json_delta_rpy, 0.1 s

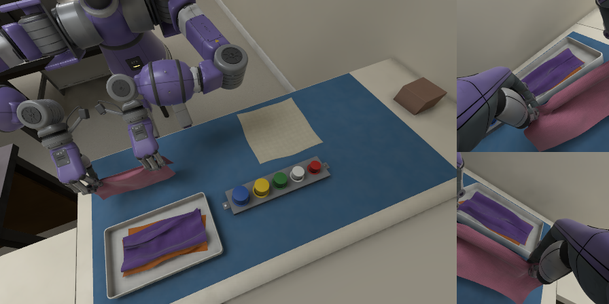R 473 -190 133, 6 6 -100, 100 -4 5, 0, tips 10 43 122, 19 53 126, 4 59 124, -13 51 121. L 473 -23 132, 4 1 -100, -100 2 -4, 0, tips 17 -50 121, 21 -63 125, 4 -59 124, -12 -58 122. Base. Camera 867 122 674, -53 12 -84, 35 93 -9

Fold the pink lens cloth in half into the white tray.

{"right": {"position": {"x": 7.7, "y": 2.0, "z": -0.5}}, "left": {"position": {"x": 7.6, "y": 2.9, "z": -0.4}}}
